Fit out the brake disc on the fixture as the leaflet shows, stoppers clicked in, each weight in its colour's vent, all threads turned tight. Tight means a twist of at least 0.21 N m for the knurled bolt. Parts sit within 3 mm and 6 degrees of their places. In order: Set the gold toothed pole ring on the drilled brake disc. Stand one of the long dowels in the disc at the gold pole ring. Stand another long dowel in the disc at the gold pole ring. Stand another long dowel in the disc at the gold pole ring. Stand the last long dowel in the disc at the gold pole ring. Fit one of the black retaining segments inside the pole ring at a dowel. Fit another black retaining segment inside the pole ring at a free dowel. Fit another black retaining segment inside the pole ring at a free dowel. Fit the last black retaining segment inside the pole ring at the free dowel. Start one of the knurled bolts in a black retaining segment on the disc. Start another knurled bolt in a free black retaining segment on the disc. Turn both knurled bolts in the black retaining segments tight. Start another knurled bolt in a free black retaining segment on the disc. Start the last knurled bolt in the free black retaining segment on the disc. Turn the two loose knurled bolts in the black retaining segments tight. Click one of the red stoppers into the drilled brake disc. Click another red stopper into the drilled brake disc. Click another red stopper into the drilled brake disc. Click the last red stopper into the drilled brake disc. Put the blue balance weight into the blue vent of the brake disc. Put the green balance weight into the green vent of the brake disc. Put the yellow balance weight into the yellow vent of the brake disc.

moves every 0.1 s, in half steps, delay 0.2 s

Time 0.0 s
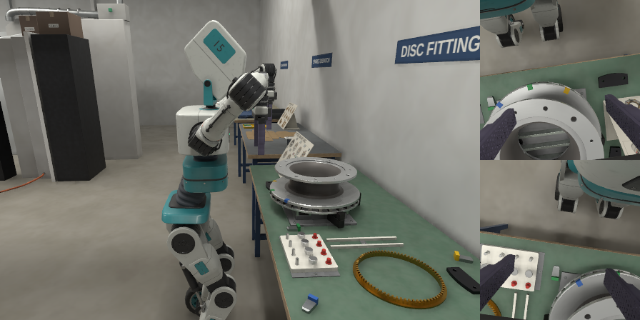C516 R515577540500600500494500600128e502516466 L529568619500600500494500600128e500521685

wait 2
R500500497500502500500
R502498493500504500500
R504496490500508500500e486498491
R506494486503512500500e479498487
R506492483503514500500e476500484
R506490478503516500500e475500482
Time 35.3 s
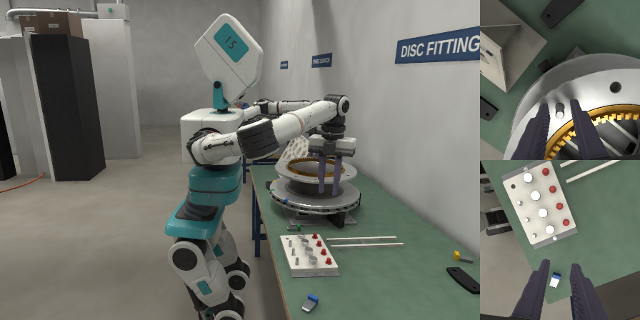C516 R565593466500600500589500454030e508540420 L595613639500600500578500437030e525551666

L501464499e502482496
L492450483
L477448453
L466456424
L460464406
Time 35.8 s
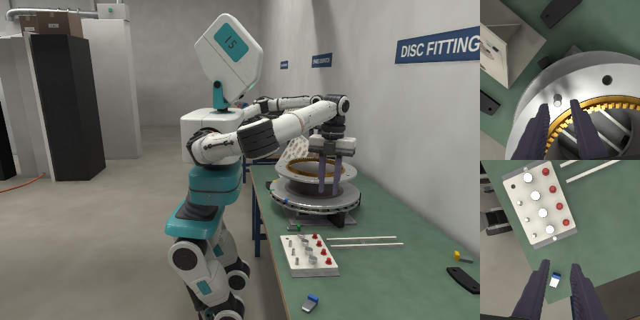C516 R565593466500600500589500454030e508539420 L594605636501600500578500437030e525548665

L456474398e515478483
L454478397e522476476
L454484394e526478472
L456490393e531476465
L459496393e535476458
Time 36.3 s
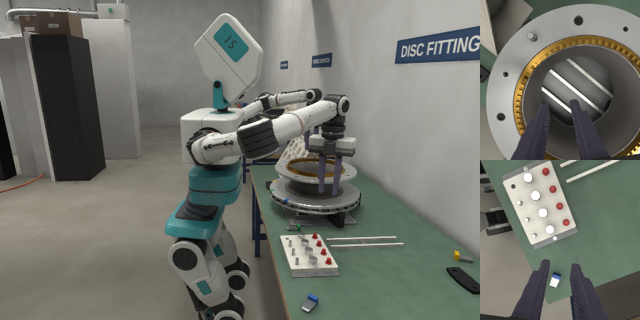C516 R565593466500600500589500454030e508539420 L581596606501600501578500437030e530541660

L459502390e536478454
L459508390e540480446
L459514393e541482439
L459520396e540484434
L459526396e540488426
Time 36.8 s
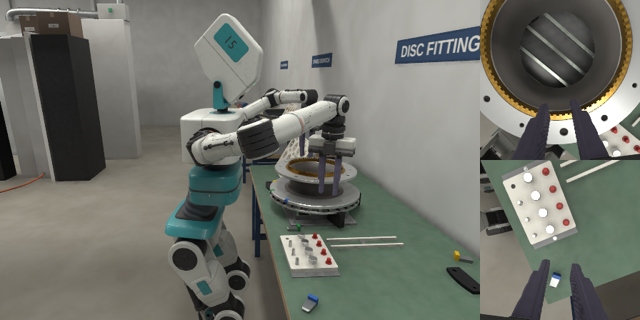C516 R565593466500600500589500454030e508540420 L569597576501600501578500437030e541535645

L460530394e539492422
L460536397e535496417
L461544401e532504414
L464550404e528510413
L467558407e525520410
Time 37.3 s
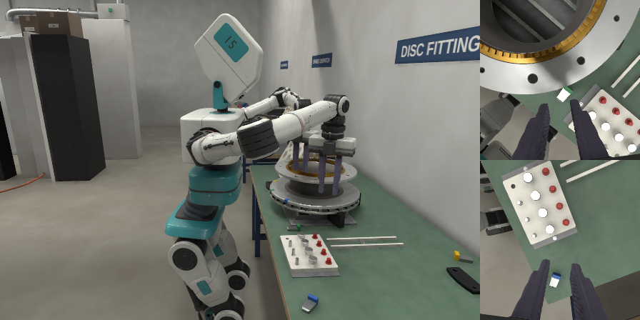C516 R565593466500600500589500454030e508540420 L558606548500600501578500437030e551533621

L470564410e519524410
L472570413e513530413
L475578419e509538414
L478584424e505546418
L482586429e499552421
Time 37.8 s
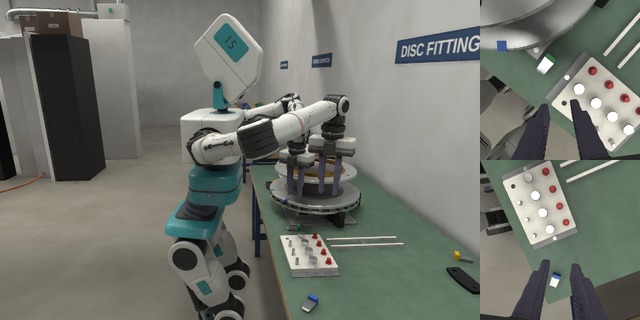C516 R565593466500600500589500454030e508540420 L550623525500600501578501437030e556538600

L486586433e495556428
L490584440e490554435
L493572455e490546452
L495552469e491532467
R500500500 L499530482
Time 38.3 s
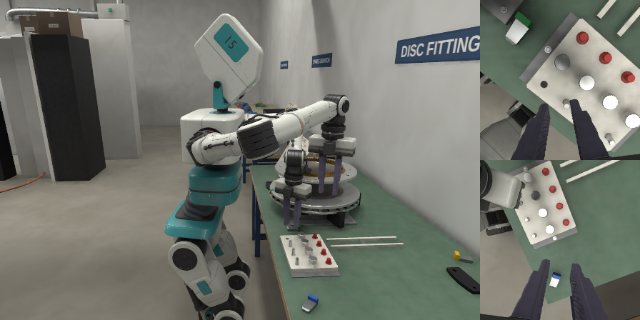C516 R565593466500600500589500454030e508540420 L545646507500600501578501437030e555552578

L502514493
hold
hold
hold
hold
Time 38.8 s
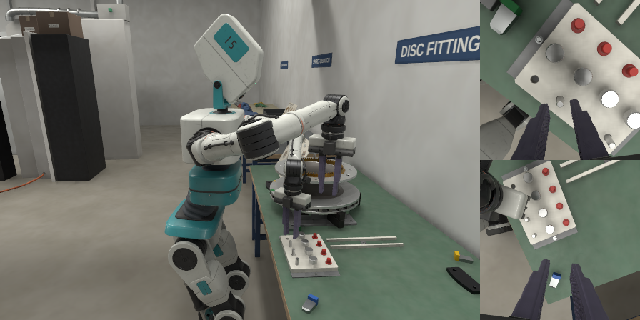C516 R565593466500600500589500454030e508540420 L544652503500600501578500437030e553557573

L500522500
L499542499
L499548499
L500540500
L501524501
L500508500499500501500
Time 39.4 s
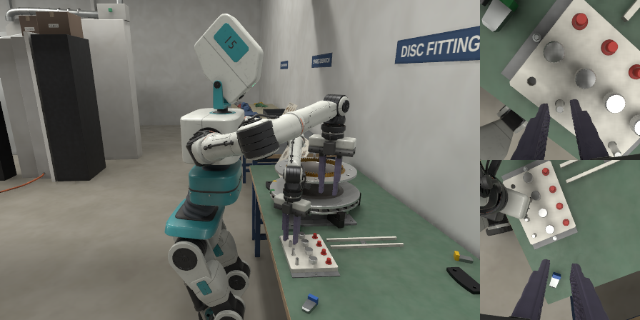C516 R565593466500600500589500454030e508540420 L544659503500600501578500437030e553562571

hold
L500498500500500500470
hold
L500500500
hold
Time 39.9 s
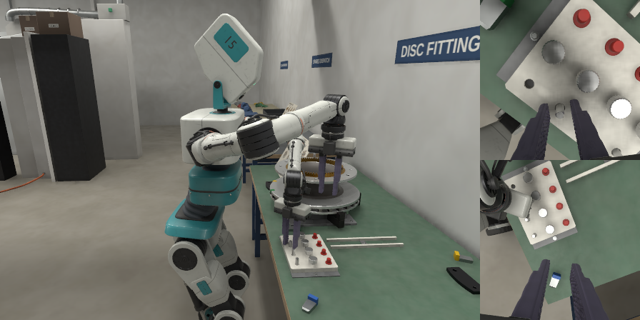C516 R565593466500600500589500454030e508540420 L544662503500600500578500437029e553564571

hold
hold
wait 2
L500478500
Re500500500 L500452503e504466507
L497436517e508450523
